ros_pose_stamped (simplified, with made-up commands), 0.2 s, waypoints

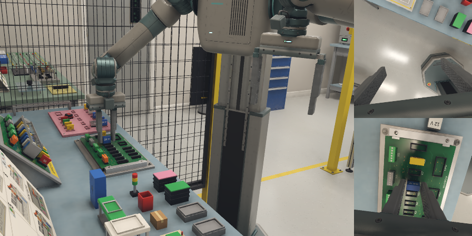R 494 -283 48, 0 -1 -100, -86 51 0, 36. L 542 335 298, 0 0 -100, 0 -100 0, 128. Base. Camera 1381 531 514, -82 -48 -30, -52 86 4
right_pose: {position: {x: 0.4937, y: -0.2826, z: 0.0485}, orientation: {x: 0.496, y: -0.869, z: 0.002, w: 0.002}}
right_gripper: {position: 0.0358}
left_pose: {position: {x: 0.5422, y: 0.3345, z: 0.2985}, orientation: {x: 1.000, y: 0.000, z: -0.001, w: 0.001}}
left_gripper: {position: 0.1280}
base: {forward: 0.0000, left: 0.0000, turn_left: 0.000}

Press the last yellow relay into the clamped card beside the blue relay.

right_pose: {position: {x: 0.4851, y: -0.2878, z: 0.0685}, orientation: {x: 0.499, y: -0.867, z: 0.002, w: 0.001}}
left_pose: {position: {x: 0.5421, y: 0.3345, z: 0.2977}, orientation: {x: 1.000, y: 0.000, z: -0.001, w: 0.001}}
base: {forward: 0.0000, left: -0.0002, turn_left: 0.000}
